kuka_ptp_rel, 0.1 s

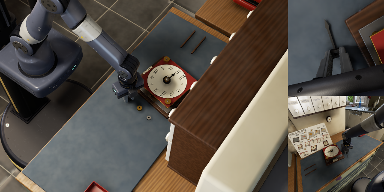R joints -10 35 95 0 50 -146, 476 78 29, 0 0 -100, 41 91 0, 17. Torso joints 504. Base. Camera 991 -561 1478, -28 41 -87, 81 59 1

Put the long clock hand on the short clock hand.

PTP_REL {A1 0.00, A2 -0.59, A3 -0.35, A4 -0.03, A5 0.94, A6 0.02}
GRIP(10.2)
